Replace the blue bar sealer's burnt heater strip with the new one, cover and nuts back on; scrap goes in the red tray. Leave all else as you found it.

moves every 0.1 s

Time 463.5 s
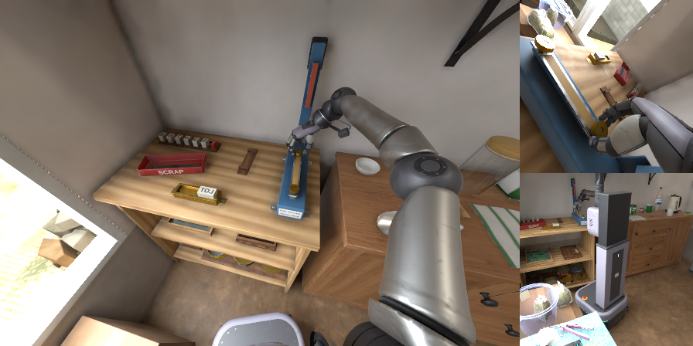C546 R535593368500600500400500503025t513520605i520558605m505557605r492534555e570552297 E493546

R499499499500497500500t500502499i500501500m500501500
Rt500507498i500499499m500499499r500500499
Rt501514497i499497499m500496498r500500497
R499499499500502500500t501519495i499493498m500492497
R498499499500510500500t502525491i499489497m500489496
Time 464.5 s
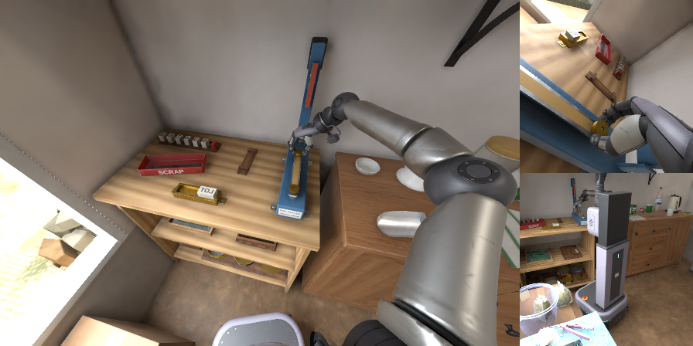C546 R536593368502600499415502552020t513523604i520555604m505556604r492534550e580546288 E493546

R497499499501568501500t503525490i498489497m500488495r500501498
R497499499501568501500t503526490
R498499499501569501500t503524491i499490497m500489495r500501499e437435485
R499499499501571501500t503522492i499492497m499490496r500501499
R500499500501572500500t504520493
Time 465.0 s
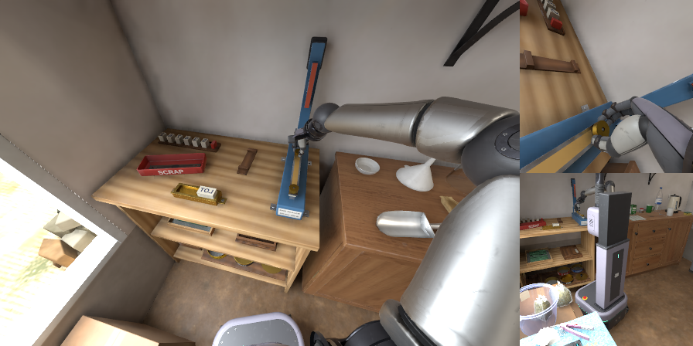C546 R535593368500600499493501600020t511523604i520555605m505557605r492535548e565523280 E493546

R500498500501573499500t505519494i498492498e407477504
R500498500501573499500t505521492i498490497m500488495r500501499
R500498500501573499500t504525490i498488496m500487495
R499499500501572499500t501520493i499490497m500490496e445527525
R498499499501571499500t500517495i499492498m500493498
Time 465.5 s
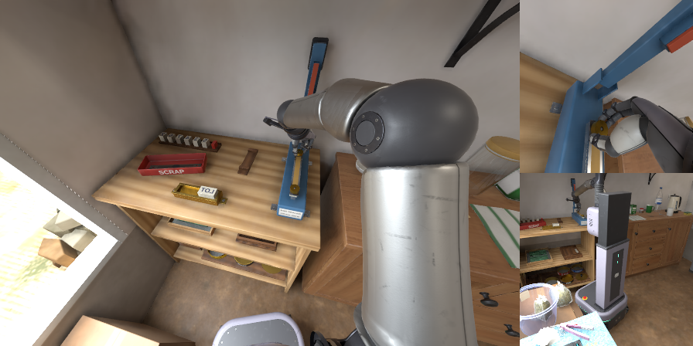C546 R536593368499600500581501558020t515522604i520555605m505554604r492536547e534521285 E493546

R498499499501561499500t500508498i499497499m500498499
R498499499500547500500t501500500i500501500m500501500
R498499498500523500500t501499500i500503500m500502500
R498499498499498500500t501498500i500504500m500503500
R499499498500471500500t501497499i500505500m500504499
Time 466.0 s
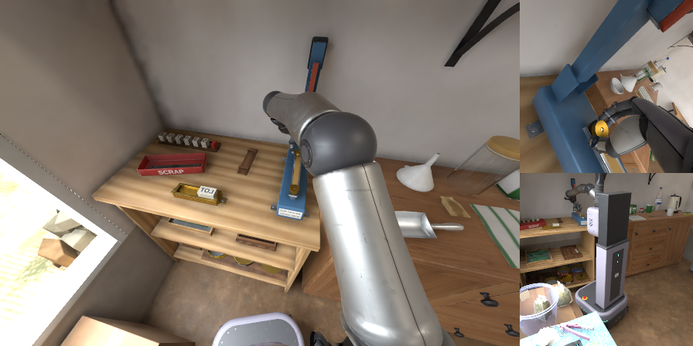C546 R536593368500600500600500506025t514520604i520558605m505557605r492536547e525531292 E493546

R499499499500450500500e521465474
R499499499500437500500t500497500i500501500m500502500r500499503
R498499498500431500500t499498501i500501501m500502501r500498505
R498499498500429500500r500498506
R497499498500428501500t499500500r500499505e572489483
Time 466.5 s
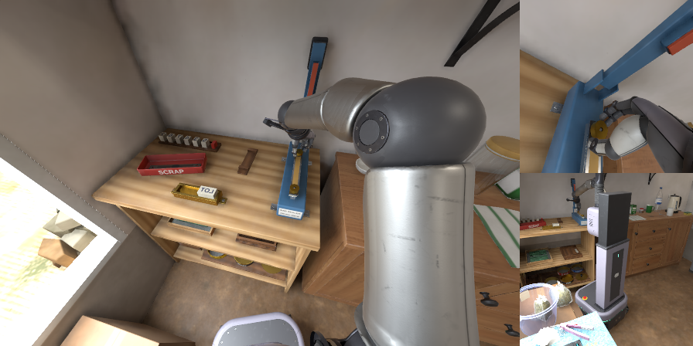C546 R536593368500600500564500577033t514516605i520562605m505561605r492534551e538518282 E493546

R497499499500428501500t499500500m501501500r500499504
R497499499500428501500r500500503
R498499500501429500500t499500500
R500498501501431500500
R502498501502432501500
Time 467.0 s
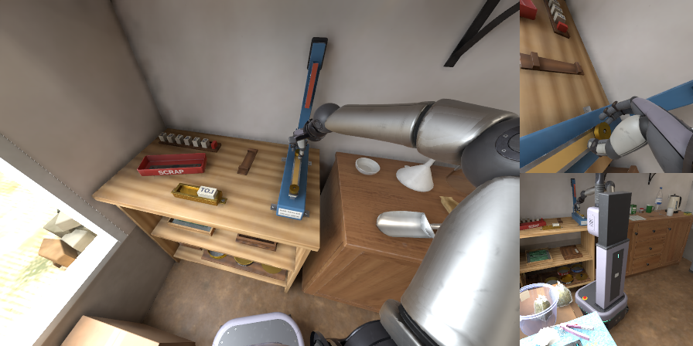C546 R534593367501600498470502595033t513516604i520562606m506562605r492534555e573529281 E493546

R504498500501432501500
R504498500501431501500
R502499499501430501500t500501500i500498500
R499499499501436502500t500505500i500494500m500496500
R498499499501448502500i500494500
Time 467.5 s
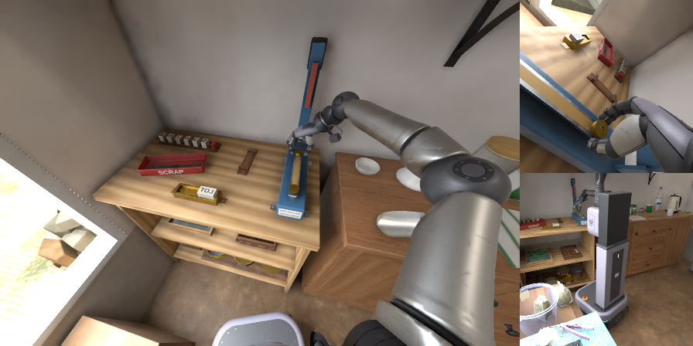C546 R536593368501600499405501531031t513517604i520560606m506562605r492534555e576549292 E493546

R498499498501465502500t500505500i500495499m500496500
R498499498500481501500t500502500m500496500
R499499498500492500500t500507499i499495499m500498500
Rt501518495i499490498m499493498r500500498
Rt503529489i498486496m499489495
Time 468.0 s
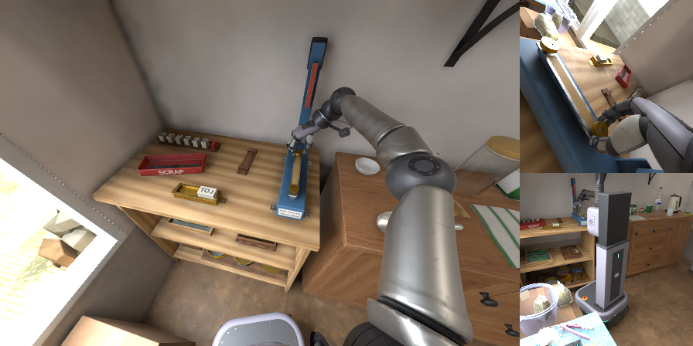C546 R535593367499600499400499501022t513521605i520555605m505556605r492534555e569553298 E493546

Rt503530488i498485495m499488495r500500497
R498499500500502500500t503530487i497484494m500487494
R498499500500511500500t501529488r500500498
R499499500500523499500t501527489i498485495m500488495r500500498e523493485
R499498500500541499500t500524491i498487496m499490496r500500498
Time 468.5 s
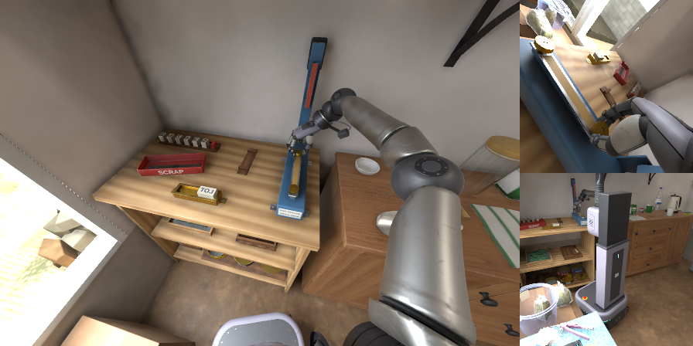C546 R535593368500600499401500510019t514523604i520554605m506555604r492534552e572552296 E493546

R499499500501557499500t500521493i498489497m499492497r500500498
R499499500501566500500t500517495i498492498m500494498r500500498
R499499500502569501500t500511497i499494498m500496499r500500498
R498499500501569501500t500509498i499495499m500497500r500501498e488449474
R499499500501567501500t501507499i499496499m500498500
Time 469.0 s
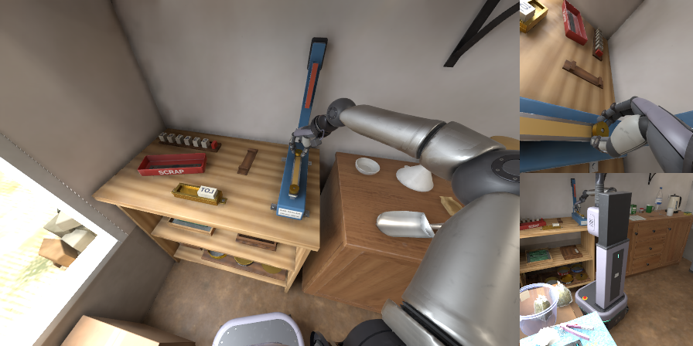C546 R535593368501600499443502582021t510522604i521554605m505557605r492534549e579538284 E493546

R500499500501558501500t503507499i499497499m500497499
R502498500502547501500t505507498r500501500
R502498500502531501500t506508498m500495498
Rt505509498i499497499m500494498
Rt503513497i498494499m499491497
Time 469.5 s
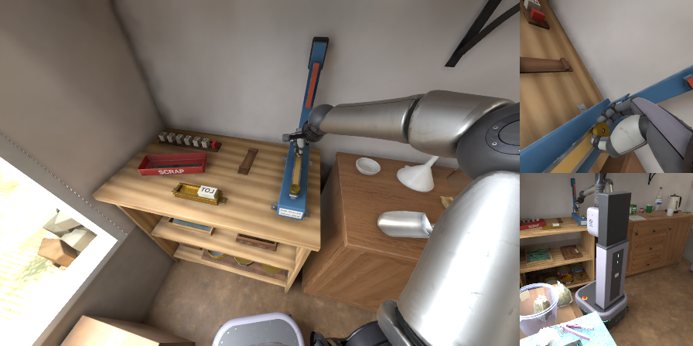C546 R535593368500600500499500600020t512522604i521553605m506558605r492536548e564521280 E493546

Rt503521493i498490497m499488495
Rt503523492i498489497m499487495
Rt503520494i498491497m499489496r499500499
R502499499499504500500t502516495i498493497m500491496
R502499499499512500500t502513496i498495498m500493497
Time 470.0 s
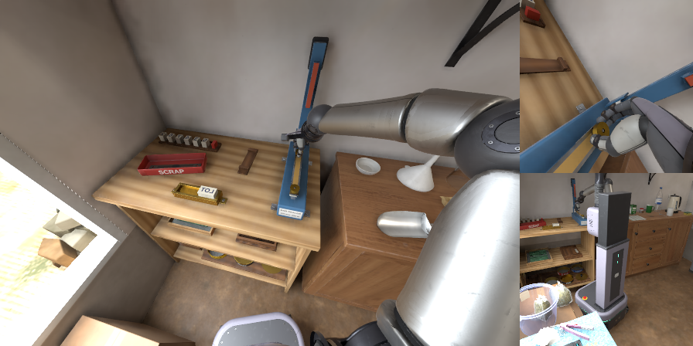C546 R535593368500600501501499600019t513523604i521552605m505557605r491536547e563521280 E493546

R502499499499521500500t502510497i498496499m500495498
R502499499500527500500t502509498m499493498
R502499499500526500500t502512497i498494498m499492497
R502499499500518500500
R502499499500510500500t503511497
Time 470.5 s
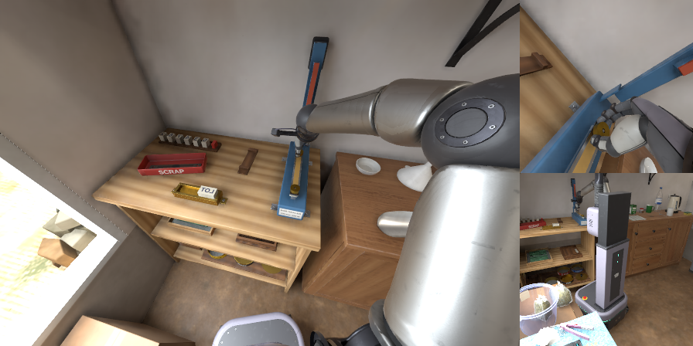C546 R535593368500600500530500595020t512523604i520553605m505558605r491536547e551517280 E493546

Rt504512497
Rt504513496m500491496
Rt504514496
R503499498499502500500t504515496
R502499498499509500500t504516495i498493498m499490497e494500502
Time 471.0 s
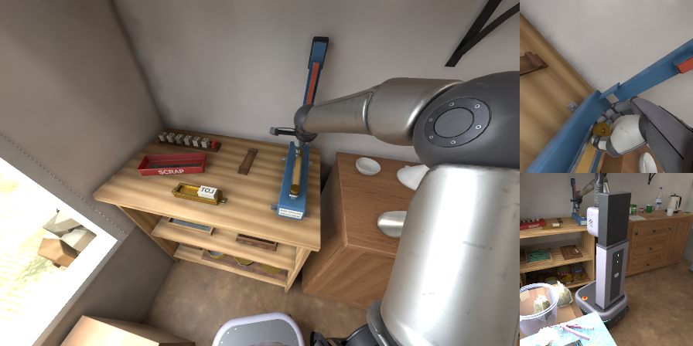C546 R535593368499600501533500594019t512523604i520553605m506557605r491536547e549517280 E493546

R502499498499520500500t504517495
R502499498500528500500
R502499498500533500500t504516495m499490496
R502499497500526500500t505514496i498494498
Rt506513497m499492497
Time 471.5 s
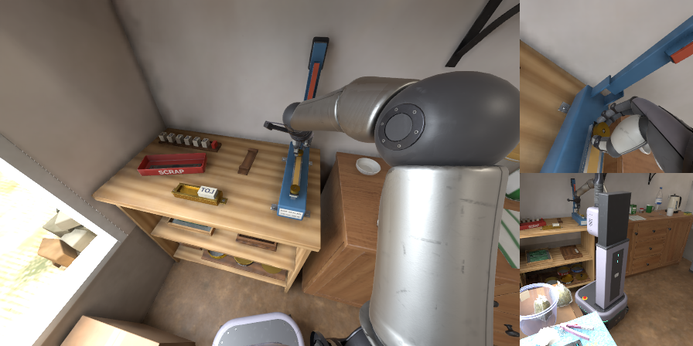C546 R535593368500600501561499579020t510523604i520553605m506558605r491536547e540518281 E493546

R502499497499508500500t507512497i499495499
hold
hold
R500500498t505512497i498494498m500494498
R500500498499504500500t505510498i498495498m500495498
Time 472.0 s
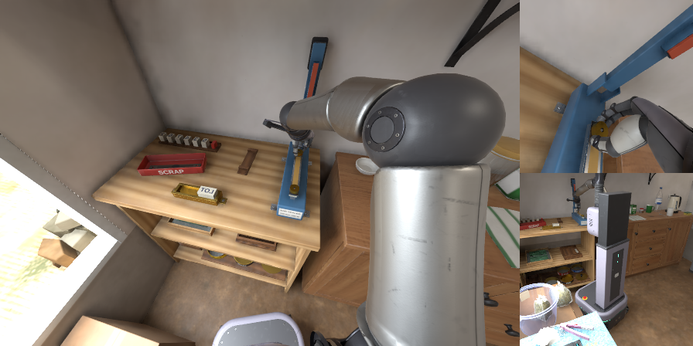C546 R536593368500600501566499575020t512522604i521554606m505556605r491536547e538518282 E493546

R500500498499511500500t505509498e495504505
R500500498499520500500
R499500498499525501500t506512497i498494498
R499500497499525501500t506516496i498493498m499493498
R500500497499517500500t503518495i498492498m499492497
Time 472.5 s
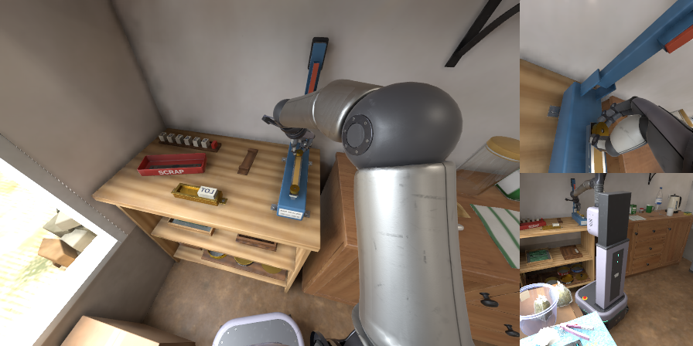C546 R536593368500600501582500557020t515522604i520553605m505557605r491536547e533521285 E493546

R500500496t503519494i498491497m499490496
Rt503518494m500490496
Rt503516495i498493498m500491496
Rt503514495
Rt503512497i499495499m500493498
Rt501505499i499498499m500497499
Rt500499500i500500499m500501500
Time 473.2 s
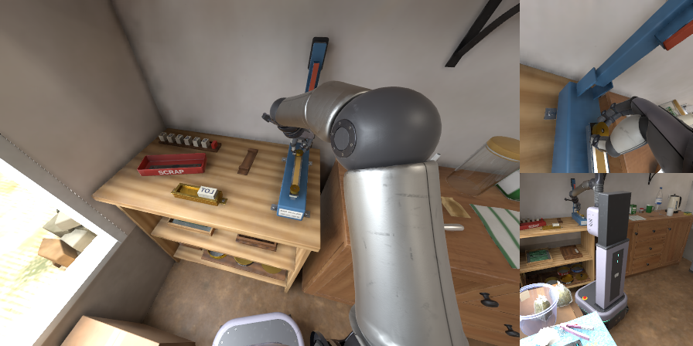C546 R536593368501600501586499551021t513522604i521554605m506557605r491536547e532522285 E493546

Rt500498500i500501500m500502500
Rt500498500i500502500m500503500
Rt499497500i500503500m500504500
Rt499496500i499507500r500499503
Ri499507500r500499504
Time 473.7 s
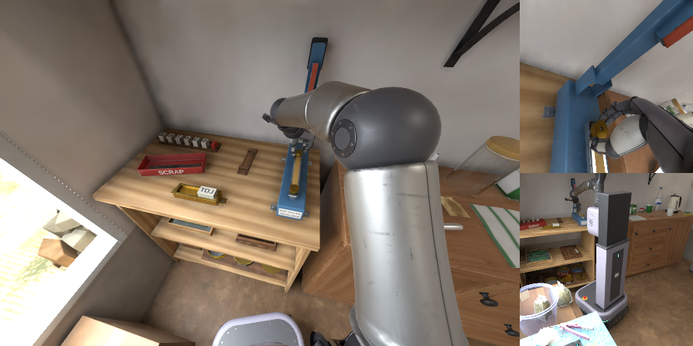C546 R536593368500600500586500551030t513517605i520560605m506562605r491535548e531522286 E493546

Rt499498500i499504500r500500505
Rr501499505
R499499499t500498500i500502500m500502500r501499504
R499496499t500494500i500506500m500506500
R499491499r500500502
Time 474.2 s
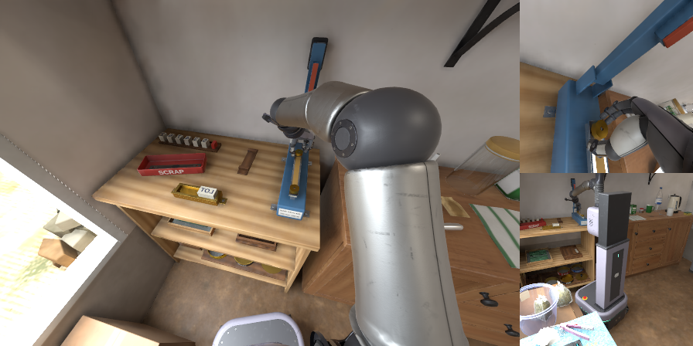C546 R536593368500600500586500551039t513513605i520566605m506565605r492534554e532522286 E493546

R499483499501501501500i500504500
R498476498502503501500
R496471495504507501500t500491500i500509500m499509500
R493468492506512502500t500483500i500517500m499517500
R490467489508517502500t500480499i500517500m500520500e492491486
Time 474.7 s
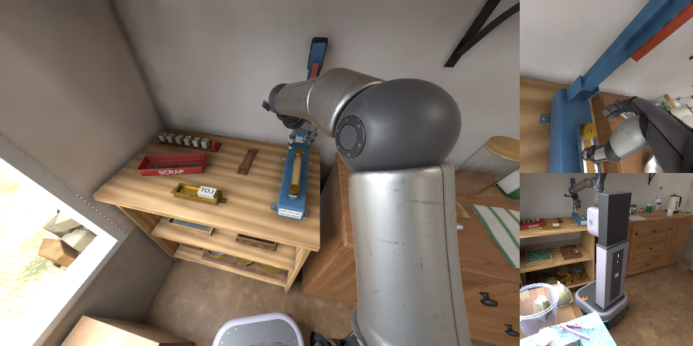C546 R534583366498600505590499543067t513500605i520580606m505579605r492534556e531519283 E493546

R488467487509520503500
R488469487510521503500i500506499
R488471487510521503500
R490476489509517503500m500501500
R492481491506513502500
